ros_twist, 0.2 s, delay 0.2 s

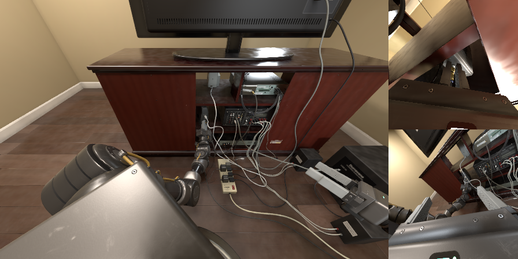R 493 -48 488, 25 97 -7, 87 -25 -43, 110. L 670 512 243, 72 63 31, -61 34 71, 11. Head 45 41. Camera 110 59 812, 53 53 -66, 70 -71 0

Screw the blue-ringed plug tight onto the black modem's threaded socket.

right_twist: {linear: {x: 0.000, y: 0.000, z: 0.000}, angular: {x: 0.00, y: 0.00, z: 0.00}}
right_gripper: {position: 0.110}
left_twist: {linear: {x: -0.006, y: 0.003, z: 0.019}, angular: {x: 0.97, y: 1.70, z: 0.00}}
left_gripper: {position: 0.000}
head: {pan: 0.00, tilt: 0.00}
